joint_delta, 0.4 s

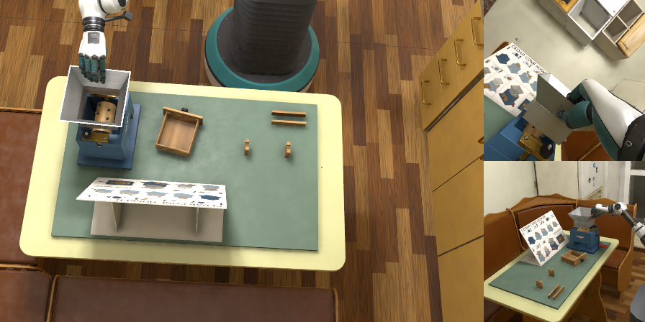R joints 58 54 73 71 -53 -27, 671 -567 283, 66 4 -75, 74 13 66, 0, tips 16 38 124, 21 50 126, 3 48 123, -12 46 121, -27 48 109. Torso joints 200. Base. Camera 1472 -229 1817, -35 6 -94, -4 100 8

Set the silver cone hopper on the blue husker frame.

R501496487506498502500t502546470i496471484m502490494r501495497l500500500
